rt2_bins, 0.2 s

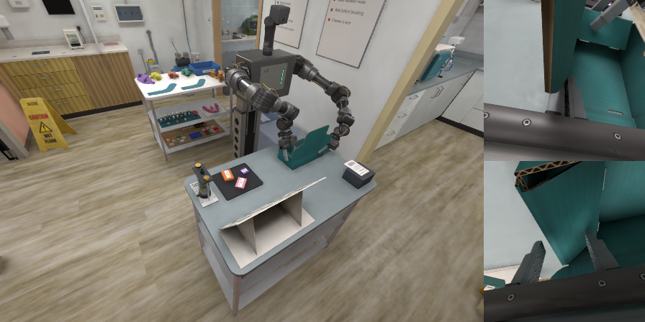R 520 -125 887, 49 0 -87, -2 100 -1, 58. L 568 76 880, 4 -90 -44, -100 -3 -2, 3. Base. Camera 1121 -905 1659, -61 43 -66, 54 84 4

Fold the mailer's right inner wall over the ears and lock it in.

0 131 124 118 129 124 128 171 128 128 128 128 128 128 255 128 128 128
